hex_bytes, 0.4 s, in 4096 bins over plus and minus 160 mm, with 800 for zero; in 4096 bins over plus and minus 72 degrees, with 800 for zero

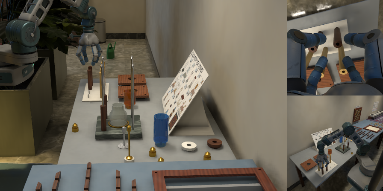R -291 587 2094, 0 100 -1, 81 1 58, 56, tips 0 -37 157, 37 0 158, 0 37 158, -38 0 157. Base. Camera 1459, 0 35 94, 100 0 0

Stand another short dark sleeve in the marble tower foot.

83B81982A800800800A7B800800800800800800800800800800800800800800800
